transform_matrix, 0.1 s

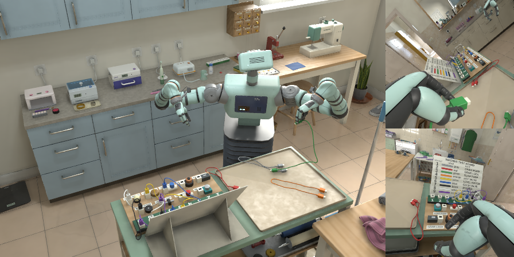R 433 -328 246, -1 50 -87, 100 0 -1, 16, tips 13 19 105, 13 59 106, 6 37 62. L 510 228 330, 3 -17 -99, -63 76 -15, 6, tips 16 -27 105, 13 -53 106, 6 -38 53. Base. Camera 2113 -62 1320, -83 -12 -55, -13 99 -2
right matrix: 0.002 1.000 -0.007 0.433 0.866 0.002 0.500 -0.328 0.500 -0.007 -0.866 0.246; gripper: 0.016; thumb: 0.013 0.019 0.105; index: 0.013 0.059 0.106; middle: 0.006 0.037 0.062
left matrix: -0.778 -0.628 0.033 0.510 -0.624 0.763 -0.168 0.228 0.080 -0.152 -0.985 0.330; gripper: 0.006; thumb: 0.016 -0.027 0.105; index: 0.013 -0.053 0.106; middle: 0.006 -0.038 0.053
base: 0.000 0.000 0.000

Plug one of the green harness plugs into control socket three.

right matrix: 0.002 1.000 -0.006 0.432 0.867 0.002 0.498 -0.325 0.498 -0.006 -0.867 0.247; index: 0.013 0.060 0.106; middle: 0.005 0.037 0.062
left matrix: -0.778 -0.628 0.034 0.509 -0.623 0.763 -0.171 0.231 0.081 -0.154 -0.985 0.330; gripper: 0.000; thumb: 0.016 -0.037 0.102; index: 0.015 -0.042 0.103
base: 0.007 -0.013 0.002
